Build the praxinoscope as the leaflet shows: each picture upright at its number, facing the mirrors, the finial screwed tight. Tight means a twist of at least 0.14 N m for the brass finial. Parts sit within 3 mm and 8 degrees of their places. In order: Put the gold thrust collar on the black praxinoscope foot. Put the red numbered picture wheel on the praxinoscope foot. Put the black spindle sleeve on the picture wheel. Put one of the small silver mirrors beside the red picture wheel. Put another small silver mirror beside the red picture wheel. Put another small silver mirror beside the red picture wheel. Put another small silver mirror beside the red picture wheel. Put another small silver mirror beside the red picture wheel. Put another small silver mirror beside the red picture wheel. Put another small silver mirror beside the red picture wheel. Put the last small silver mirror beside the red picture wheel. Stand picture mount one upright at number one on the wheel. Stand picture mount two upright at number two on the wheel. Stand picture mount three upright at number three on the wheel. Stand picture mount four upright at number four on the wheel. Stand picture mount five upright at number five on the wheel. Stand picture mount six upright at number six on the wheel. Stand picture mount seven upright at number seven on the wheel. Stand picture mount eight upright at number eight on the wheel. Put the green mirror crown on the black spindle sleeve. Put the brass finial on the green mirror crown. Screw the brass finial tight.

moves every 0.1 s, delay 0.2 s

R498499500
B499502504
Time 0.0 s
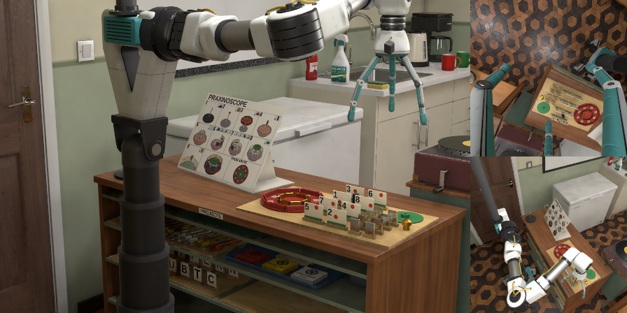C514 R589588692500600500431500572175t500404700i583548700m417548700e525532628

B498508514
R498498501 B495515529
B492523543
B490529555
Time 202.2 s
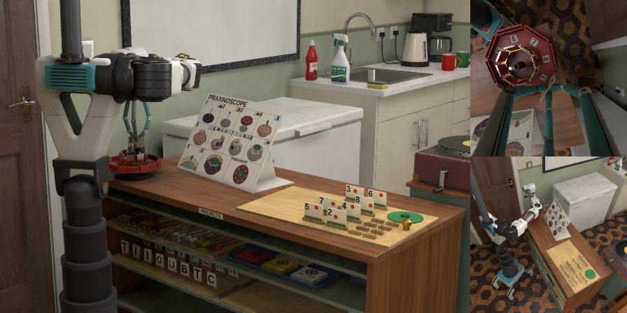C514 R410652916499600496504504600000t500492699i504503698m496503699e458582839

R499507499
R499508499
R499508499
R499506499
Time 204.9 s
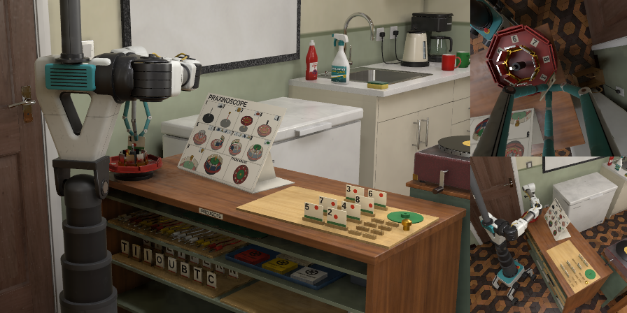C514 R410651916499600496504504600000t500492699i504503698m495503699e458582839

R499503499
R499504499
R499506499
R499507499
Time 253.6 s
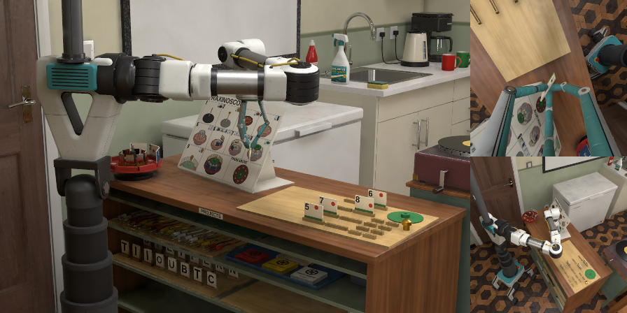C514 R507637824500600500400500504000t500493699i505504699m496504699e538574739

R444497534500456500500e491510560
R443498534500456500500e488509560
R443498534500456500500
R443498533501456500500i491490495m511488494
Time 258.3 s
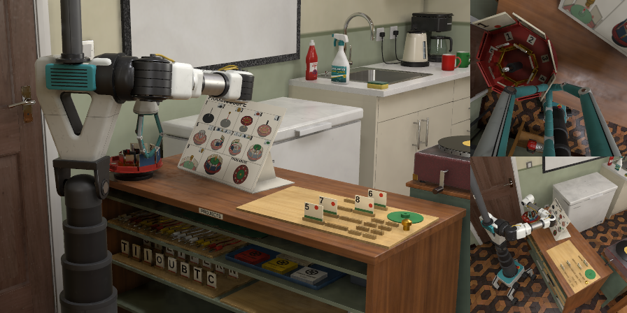C514 R423657875499600501562502422000t500493699i505504699m496503699e498589821

hold
hold
hold
Rt500507498i494495497m507494497
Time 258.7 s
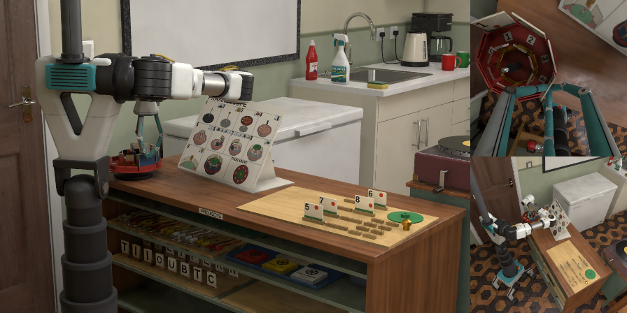C514 R423657875499600501562502422000t500493699i505504699m496503699e498590821

Rt500499500i500500501m500500501
Ri501500500m499500500
Rt500499500i501501500m499501500
R499499499t500499499i502501499m498501499
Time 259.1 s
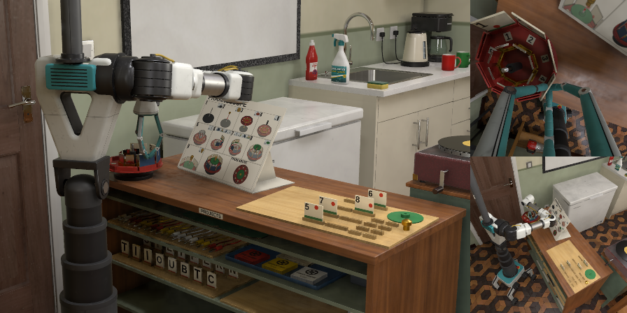C514 R423657875499600501563502422003t500491700i506504699m495504700e498590821

Rt500498499m498501499
Rt500494500i506503500m493503500
Ri505502501
hold
Ri502500500
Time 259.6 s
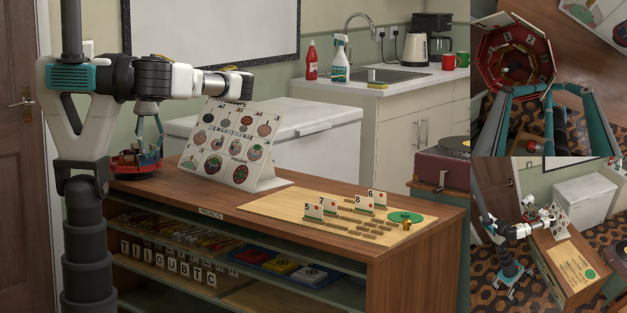C514 R423657875499600501563502422010t500487699i509506699m492506699e498590821

Ri501500500m499500500
R499498498
hold
R500497498
R500493498
R499485499
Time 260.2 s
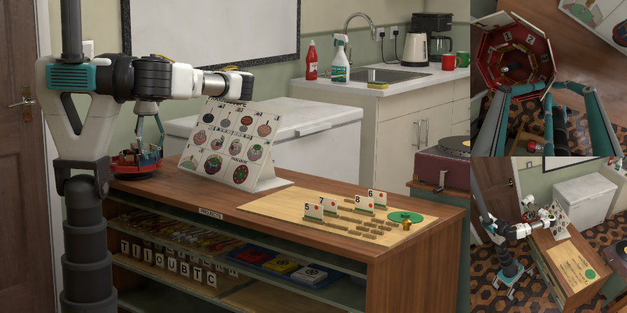C514 R423657875499600501563502422018t500484700i513507699m487508699e499590821

R502473498499502499500
R507462496499506499500
R520462492499515499500
R535473486499527499500
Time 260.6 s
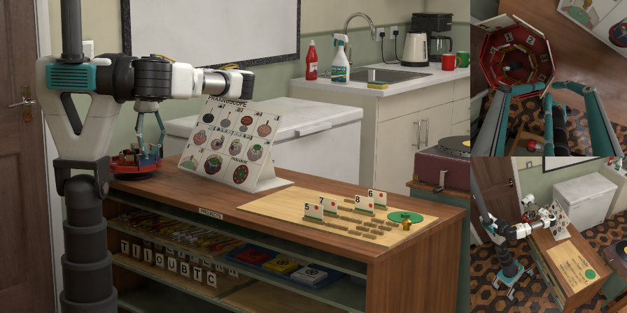C514 R424654875499600501562502422018t500484700i513507699m487508699e499588821

R549487481499537500500
R556496478499542500500e542497461
R558499476499544500500
R557500475499545500500
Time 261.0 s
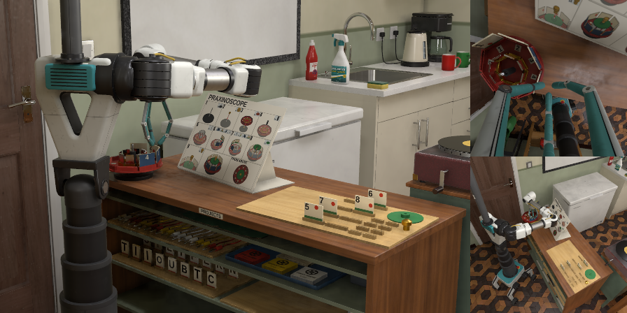C514 R433645871500600500542500409018t500484700i513507699m487508699e506584816

R555501473500545499500
R554501472500545499500
R554501472500545499500
R553501471499546500500
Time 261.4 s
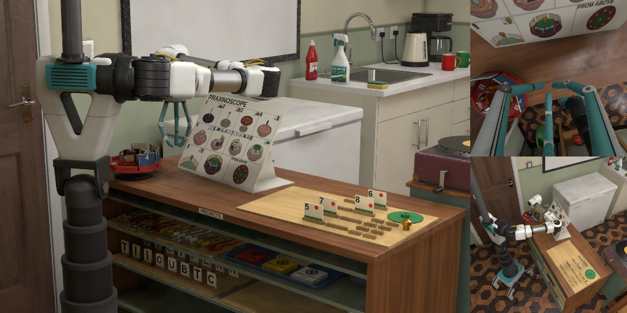C514 R451645863499600500495500400018t500484700i513507699m487508699e519583802

R552502470499546500500
R551502468499546500500
R551501468500545499500e524492442
R550501466500545499500
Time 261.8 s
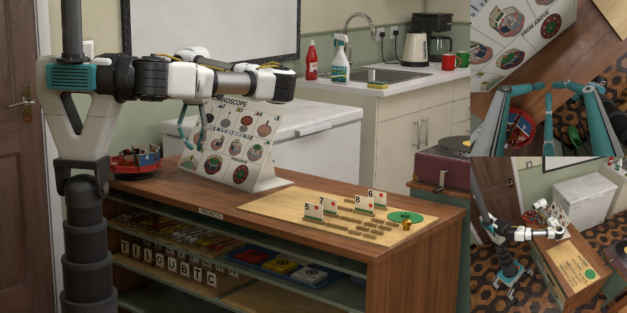C514 R469646854499600500448500415018t500484700i513507699m487508699e528583785

R549501465500545499500
R547501464499545500500
R547502463499545500500
R546502462499545500500
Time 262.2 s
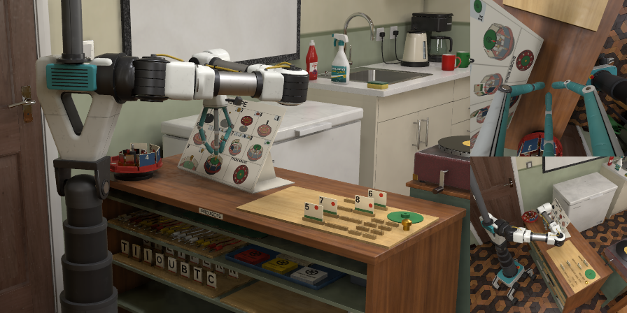C514 R485646844500600501413500450018t500484700i513507699m487508699e535581767

R545502461500546500500
R544502460500546500500
R543502459500545499500
R542502458500545499500
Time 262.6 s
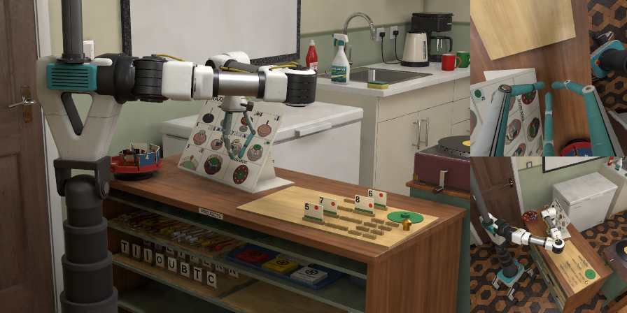C514 R500647832500600500400500497018t500484700i513507699m487508699e538578748

R541502457499545499500
R540502456500545500500
R540502454500545500500
R539503453500545500500
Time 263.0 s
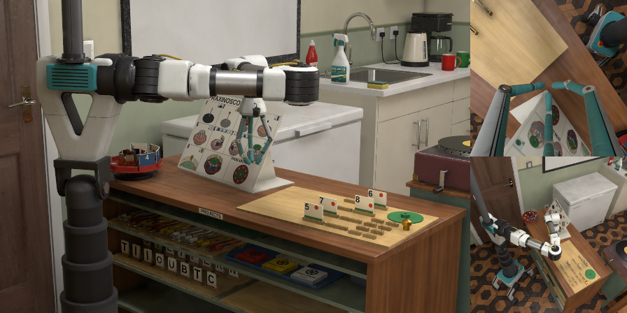C514 R513649819500600500411500546018t500484700i513507699m487508699e537574730

R538503452500545500500e483485448
R537503452500545500500e481486449
R536503451500546500500e479488451
R535503449499546500500
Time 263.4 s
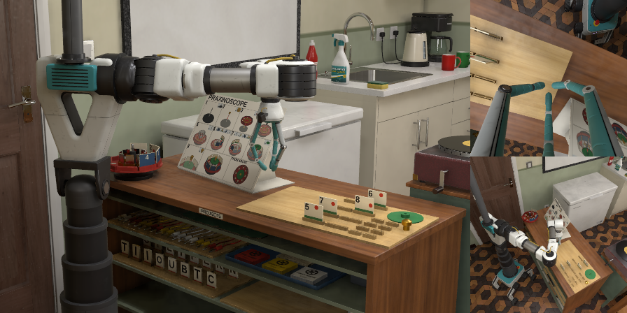C514 R526650804500600500443500582018t500484700i513507699m487508699e532568713

R534503448499546500500
R533503447499545499500
R532504446500545499500e475488461
R531504445500545499500e474490462
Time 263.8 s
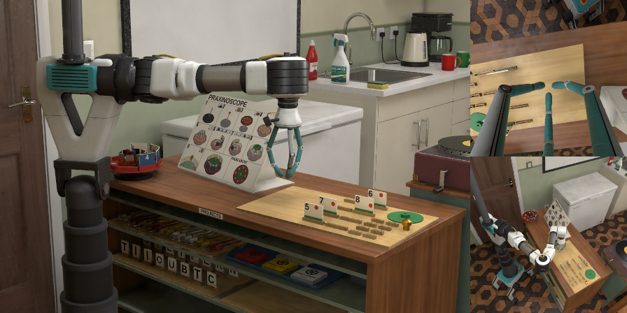C514 R537651788499600500490500600018t500484700i513507699m487508699e525564698

R529504447500543500500
R526505450500540500500
R521509460500532500500
R514515471500522500500
